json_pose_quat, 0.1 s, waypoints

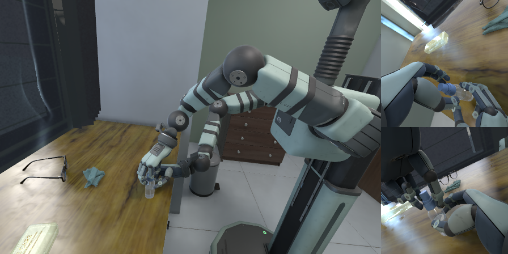R 556 160 46, 39 89 -25, 92 -40 1, 23, tips 13 22 104, 21 58 105, 6 57 105, -9 36 47. L 561 168 82, 1 0 -100, -53 -85 0, 35, tips 12 -16 104, 20 -63 105, 5 -64 105, -8 -34 55. Camera 434 624 464, 4 -92 -38, -99 -9 12
{"right": {"position": [0.556, 0.160, 0.046], "rotation": [0.331, -0.662, -0.435, -0.513], "gripper": 0.023, "thumb": [0.013, 0.022, 0.104], "index": [0.021, 0.058, 0.105], "middle": [0.006, 0.057, 0.105], "ring": [-0.009, 0.036, 0.047]}, "left": {"position": [0.561, 0.168, 0.082], "rotation": [0.000, -0.961, 0.276, -0.003], "gripper": 0.035, "thumb": [0.012, -0.016, 0.104], "index": [0.020, -0.063, 0.105], "middle": [0.005, -0.064, 0.105], "ring": [-0.008, -0.034, 0.055]}}

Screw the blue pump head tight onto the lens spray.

{"right": {"position": [0.556, 0.161, 0.044], "rotation": [0.332, -0.665, -0.431, -0.511], "gripper": 0.008, "thumb": [0.014, 0.052, 0.092], "index": [0.018, 0.042, 0.100], "middle": [0.005, 0.042, 0.099], "ring": [-0.009, 0.036, 0.048]}, "left": {"position": [0.562, 0.168, 0.082], "rotation": [0.000, -0.960, 0.281, -0.002], "gripper": 0.020, "thumb": [0.012, -0.024, 0.105], "index": [0.020, -0.054, 0.106], "middle": [0.005, -0.054, 0.105]}}
